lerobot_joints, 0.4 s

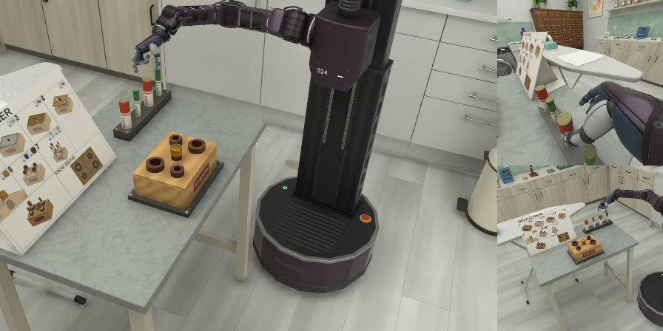R joints 121 116 -106 103 -98 50 -125, 384 -535 145, 54 41 -73, 61 -79 0, 36, tips 13 6 105, 13 73 106, 6 37 62, -9 34 55, -18 33 50. Torso joints 559. Base. Camera 1599 446 996, -70 -34 -63, -47 88 5
{"j1.pos": 120.6, "j2.pos": 115.6, "j3.pos": -105.9, "j4.pos": 102.9, "j5.pos": -98.4, "j6.pos": 50.0, "j7.pos": -125.0, "grip.pos": 45, "thumb_x.pos": 12.5, "thumb_y.pos": 5.8, "thumb_z.pos": 104.6, "index_x.pos": 12.8, "index_y.pos": 72.6, "index_z.pos": 105.6, "middle_x.pos": 5.6, "middle_y.pos": 36.8, "middle_z.pos": 62.4, "ring_x.pos": -8.6, "ring_y.pos": 34.0, "ring_z.pos": 55.2, "little_x.pos": -18.2, "little_y.pos": 33.1, "little_z.pos": 50.1, "t1.pos": 558.9, "forward.pos": 0.0, "left.pos": 0.0, "turn_left.pos": 0.0}

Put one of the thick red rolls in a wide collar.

{"j1.pos": 120.0, "j2.pos": 114.8, "j3.pos": -109.3, "j4.pos": 103.8, "j5.pos": -100.8, "j6.pos": 46.4, "j7.pos": -122.0, "grip.pos": 38, "thumb_x.pos": 12.5, "thumb_y.pos": 9.8, "thumb_z.pos": 104.6, "index_x.pos": 12.8, "index_y.pos": 68.6, "index_z.pos": 105.6, "middle_x.pos": 5.6, "middle_y.pos": 36.8, "middle_z.pos": 62.5, "ring_x.pos": -8.6, "ring_y.pos": 34.1, "ring_z.pos": 55.2, "little_x.pos": -18.4, "little_y.pos": 32.8, "little_z.pos": 50.0, "t1.pos": 558.8, "forward.pos": 0.0, "left.pos": 0.0, "turn_left.pos": 0.0}
